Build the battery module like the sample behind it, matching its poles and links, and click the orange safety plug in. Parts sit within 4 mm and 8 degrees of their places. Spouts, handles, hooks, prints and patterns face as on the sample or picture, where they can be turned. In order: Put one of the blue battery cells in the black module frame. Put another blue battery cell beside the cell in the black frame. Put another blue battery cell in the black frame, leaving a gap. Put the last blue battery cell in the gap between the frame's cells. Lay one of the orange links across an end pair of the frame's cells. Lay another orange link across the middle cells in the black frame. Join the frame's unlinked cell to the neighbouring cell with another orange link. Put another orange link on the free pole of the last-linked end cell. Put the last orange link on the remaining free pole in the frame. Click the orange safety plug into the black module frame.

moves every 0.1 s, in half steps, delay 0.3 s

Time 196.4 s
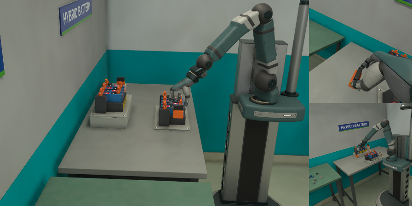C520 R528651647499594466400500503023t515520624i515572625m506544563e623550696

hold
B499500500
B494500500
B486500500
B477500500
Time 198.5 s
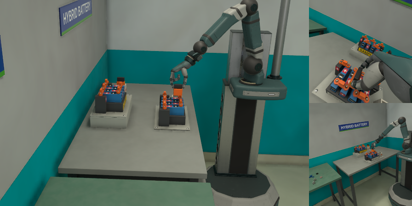C520 R532651730499594466400500502023t515520624i515572625m506544563e627550779

B456500500
B464500500
B473500500
B482500500
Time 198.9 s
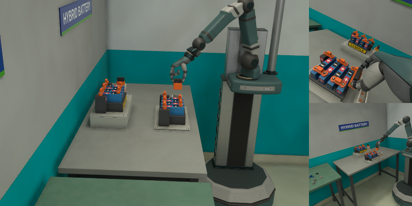C520 R533651754499594466400500502023t515520624i515572625m506544563e628550803

B490500500
hold
hold
hold
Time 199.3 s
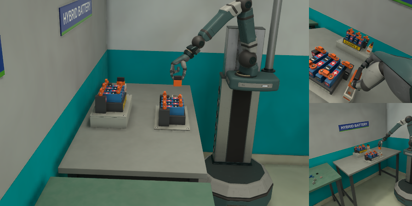C520 R534651767499594466400500502023t515520624i515572625m506544563e628550816

R499500502500500500500
hold
hold
hold
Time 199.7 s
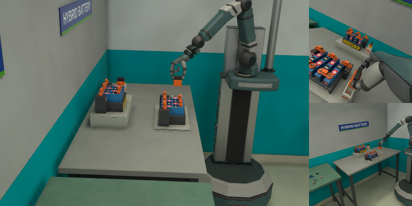C520 R534651767499594466400500502023t515520624i515572625m506544563e629550816

R502532501498502499500
R501562503
R501566503499502497500
R501550503498502499500
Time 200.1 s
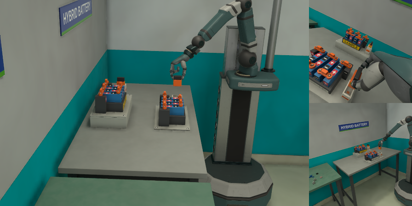C520 R533651767499594466400500502023t515520624i515572625m506544563e628550816

R501532503
R500518500
R500506500500500500500
hold
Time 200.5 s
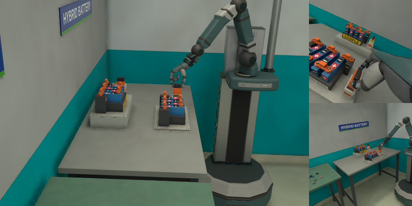C520 R534663768500594465400501504023t515520624i515572625m506544563e621553813

hold
hold
hold
hold
R501498498
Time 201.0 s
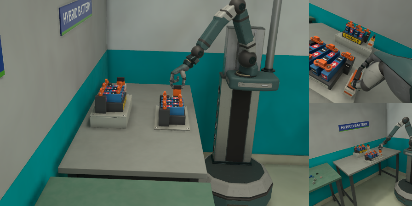C520 R534665768499594465400501504023t515520624i515572625m506544563e619553813

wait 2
R500500500
hold
R498504499501500498500
R498506499
R498510499
R500510500
R502512501
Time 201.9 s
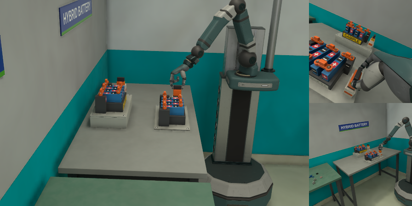C520 R534666768500594465400501504023t515520624i515572625m506544563e619553812

R500512500
R500508500
hold
hold
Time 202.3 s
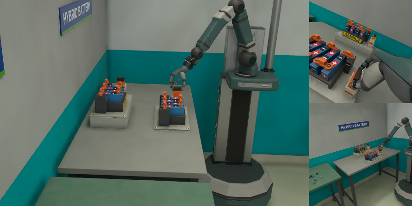C520 R534668768500594465400502504023t515520624i515572625m506544563e617554812

R500510500t501520496i503481495m500501499
R502516501t501521495i503480494
R502522501
R502526501502500501500t500522495
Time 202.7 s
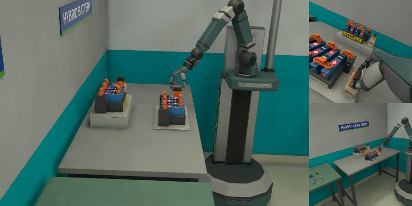C520 R534668768500594465400501504023t516520624i515572625m506544563e617554811

R502520501501500503500
R502522504
hold
R501520503501500498500
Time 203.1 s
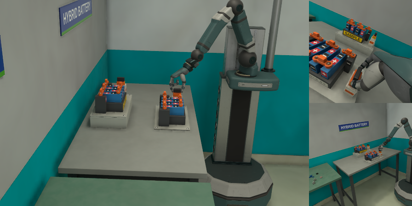C520 R534671768499594465400501504024t516520624i516571625m506545562e615555811

hold
hold
R500524504502500497500
R497530505503502495500
R499534506503502495500
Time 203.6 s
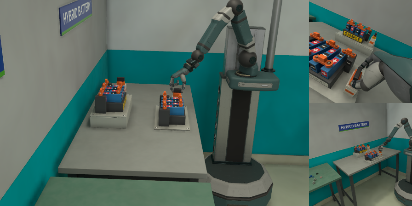C520 R534671768498593465400500503024t517520624i516571625m506545562e615555811

R500536507
R501534505502500497500
R501528503
hold
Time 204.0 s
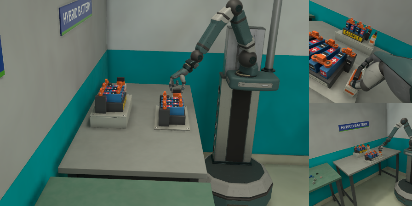C520 R534672768500594465400502504024t517519624i516571625m506545562e614556810

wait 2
R500512500
R501498498501500498500
R501494498
R501492498
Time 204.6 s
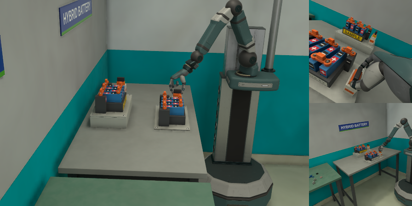C520 R534673768500594465400501504024t517518624i516570624m506545562e613556810

hold
R498494499t502522495i502480495
hold
hold
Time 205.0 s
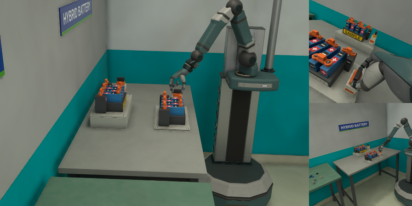C520 R534672768501594465400502504024t515519624i515571625m506545562e614555811

Rt502517497i502485497
Rt501506499i501495499
Rt500499500i500501500
R500494500t500497500i500503500
R502488501t500496500i500505500
R503482499t501500500i500502500m500499503
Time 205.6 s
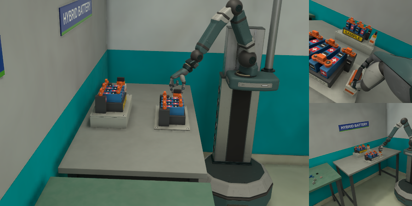C520 R534672768500594465400502504026t515518625i515571625m506545562e614555811

R508468502t500494500i500508500m500499505
R516452508t500495500i500507500m500499506
R534440518m500500506
R548438524i501503500m500500506
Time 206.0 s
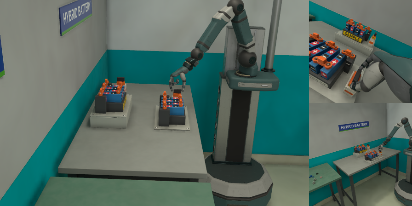C520 R534668768500594465400502504030t515515625i514575625m506545564e616554811

R547448523t501500499m500500505
R535464516
R518484509m500500502
hold
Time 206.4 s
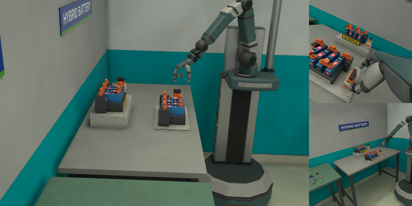C520 R540657771500594465400501504038t515510625i515582625m506544570e630550817

hold
hold
hold
hold
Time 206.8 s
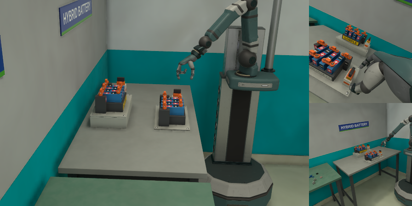C520 R545653774500594466400502504038t516511624i515582625m506544574e638549820

hold
hold
hold
hold
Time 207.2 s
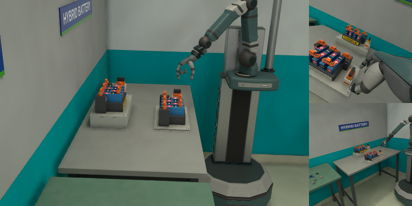C520 R545653774500594466400502504038t516511624i515582625m506544574e637549820

hold
hold
hold
hold
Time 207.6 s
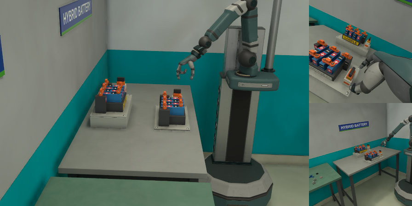C520 R545653774500594466400502504038t516511624i515582625m506544574e637549820

done
